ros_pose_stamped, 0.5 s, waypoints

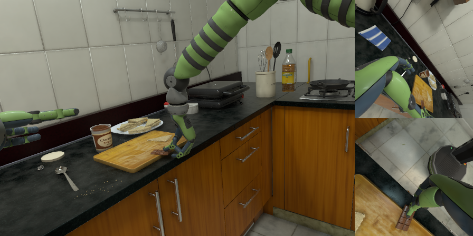R 750 -288 24, 63 14 -77, -75 -16 -64, 8, tips 17 24 147, 15 60 144, 6 34 82. L 714 83 234, 21 -96 -19, -90 -26 35, 118, tips 15 27 141, 23 -110 144, 6 -110 144. Camera 182 297 354, 64 -72 -26, -76 -64 -10
right_pose: {position: {x: 0.7498, y: -0.2880, z: 0.0243}, orientation: {x: -0.732, y: 0.590, z: -0.214, w: 0.265}}
right_gripper: {position: 0.0076}
right_thumb: {thumb_x: 0.0165, thumb_y: 0.0242, thumb_z: 0.1465}
right_index: {index_x: 0.0155, index_y: 0.0599, index_z: 0.1435}
right_middle: {middle_x: 0.0063, middle_y: 0.0337, middle_z: 0.0825}
left_pose: {position: {x: 0.7138, y: 0.0829, z: 0.2340}, orientation: {x: 0.677, y: -0.367, z: 0.415, w: 0.484}}
left_gripper: {position: 0.1181}
left_thumb: {thumb_x: 0.0151, thumb_y: 0.0275, thumb_z: 0.1409}
left_index: {index_x: 0.0232, index_y: -0.1102, index_z: 0.1438}
left_middle: {middle_x: 0.0061, middle_y: -0.1103, middle_z: 0.1437}

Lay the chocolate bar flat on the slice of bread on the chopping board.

right_pose: {position: {x: 0.7718, y: -0.2811, z: 0.0234}, orientation: {x: -0.732, y: 0.589, z: -0.214, w: 0.265}}
right_gripper: {position: 0.0081}
right_thumb: {thumb_x: 0.0159, thumb_y: 0.0201, thumb_z: 0.1446}
right_index: {index_x: 0.0147, index_y: 0.0614, index_z: 0.1439}
right_middle: {middle_x: 0.0064, middle_y: 0.0338, middle_z: 0.0835}
left_pose: {position: {x: 0.7139, y: 0.0829, z: 0.2339}, orientation: {x: 0.677, y: -0.368, z: 0.416, w: 0.484}}
